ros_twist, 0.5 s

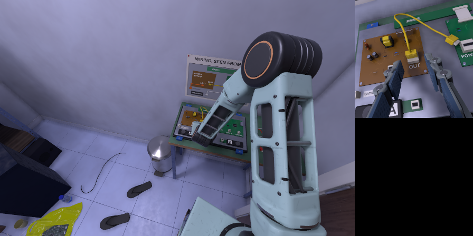R 485 303 76, 70 22 -68, 31 -95 1, 41. Base. Camera -15 174 741, 54 32 -78, 51 -86 0

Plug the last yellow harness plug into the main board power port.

twist: {linear: {x: 0.038, y: -0.052, z: 0.034}, angular: {x: -0.26, y: 0.52, z: 0.64}}
gripper: {position: 0.041}
cmd_vel: {linear: {x: 0.000, y: 0.000}, angular: {z: 0.000}}
